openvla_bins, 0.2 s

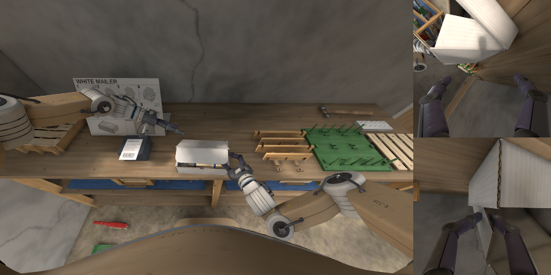R 92 76 608, -30 -50 81, -95 25 -20, 0, tips 0 -7 145, 0 8 146. L -128 -37 608, 83 33 44, -38 -25 89, 120, tips 0 69 146, 0 -68 146. Base. Head 0 52. Camera 619, 0 -61 -79

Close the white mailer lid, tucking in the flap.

128 128 128 128 128 128 0 128 128 128 128 127 127 152 137 136 108 135 127 242 128 128 128 128 128 128 128 128 128 128 128
